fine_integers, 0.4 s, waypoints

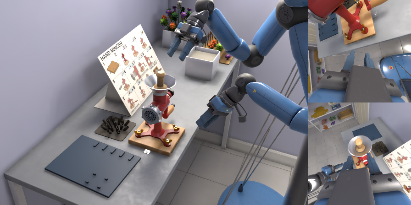R 460 160 336, 19 74 -64, 97 -25 0, 44. L 311 226 106, 55 29 -79, -33 -79 -52, 32. Base. Camera 45 1263 901, 35 -76 -55, -91 -42 1
45970,15994,33573,-19470,-15013,-9033,4379,31118,22623,10644,-25255,6674,-6642,3186,0,0,0

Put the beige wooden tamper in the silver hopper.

done
